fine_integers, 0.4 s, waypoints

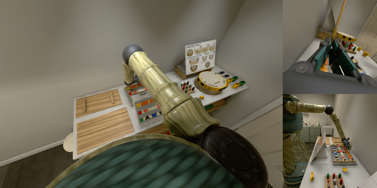R 822 -490 131, -9 -100 0, -100 9 1, 7. Base. Head -27 50. Camera 119 -35 823, 58 -29 -76, -45 -89 0
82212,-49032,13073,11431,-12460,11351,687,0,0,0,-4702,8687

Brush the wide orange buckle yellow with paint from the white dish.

82412,-49067,12999,11473,-12476,11424,6,-1,0,3,-4702,8684
